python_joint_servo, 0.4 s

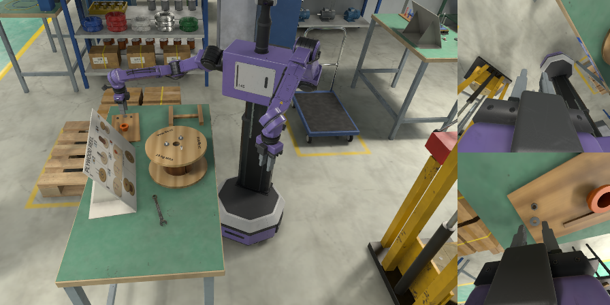R joints 149 127 50 81 -83 -118 -107, 260 -709 911, 0 0 -100, 93 36 0, 34. L joints 144 -2 4 82 19 -72 -2, 572 213 1114, 0 0 -100, -44 -90 0, 28. Torso joints 827. Base. Camera 1500 407 1981, -71 -27 -66, -38 92 3
right.servo_j([2.592, 2.216, 0.878, 1.411, -1.446, -2.067, -1.868])
right.gripper.move(0.034)
left.servo_j([2.506, -0.031, 0.064, 1.439, 0.328, -1.253, -0.027])
left.gripper.move(0.028)
torso.move(0.827)
base.move(0.000, 0.000, 0.000)

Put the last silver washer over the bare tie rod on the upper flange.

right.servo_j([2.608, 2.236, 0.827, 1.385, -1.503, -1.980, -1.921])
right.gripper.move(0.031)
left.servo_j([2.506, -0.030, 0.064, 1.440, 0.328, -1.252, -0.027])
